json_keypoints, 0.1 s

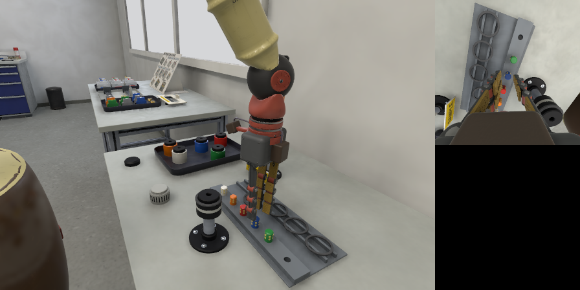R 497 -334 70, -1 1 -100, -100 4 1, 30. Camera 93 -549 405, 71 58 -39, 63 -77 1
{"arm": {"points": [498.0, -335.3, 190.1, 522.1, -335.3, 69.9, 472.2, -333.3, 70.2]}}

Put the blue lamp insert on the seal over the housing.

{"arm": {"points": [497.2, -335.0, 170.1, 521.3, -335.0, 49.9, 471.3, -332.9, 50.3]}}
